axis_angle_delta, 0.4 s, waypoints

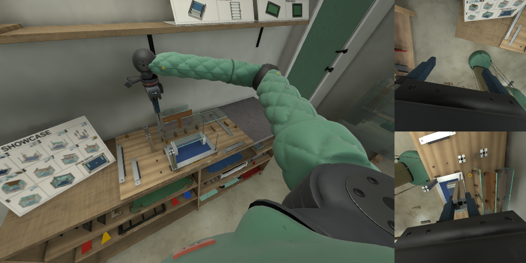R 702 -103 1179, 0 0 -100, 100 0 0, 26. L 495 602 1434, 0 0 -100, 0 -100 0, 110. Base. Head -27 43. Camera 135 -33 1539, 64 -33 -69, -45 -89 1

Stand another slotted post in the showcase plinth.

right position: 0.0 0.0 -11.3; gripper: 0.0
left position: 0.0 0.0 0.0
base: 0.0 0.0 0.0
head: 0.1 0.0
